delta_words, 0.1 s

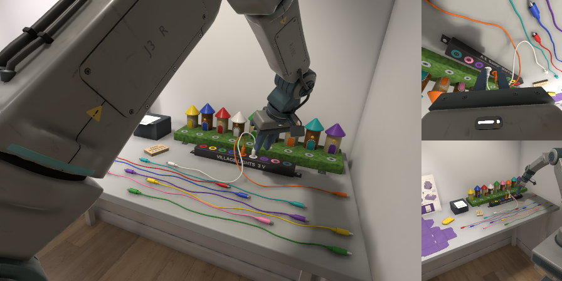R 159 277 634, -15 91 39, -93 0 -36, 22. Base. Camera 1228, 1 38 92, 100 -3 0

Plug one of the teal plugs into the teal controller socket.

R right 1 up 2 near 26 tipnear 13 ccw 8 tipright 6 B500500500
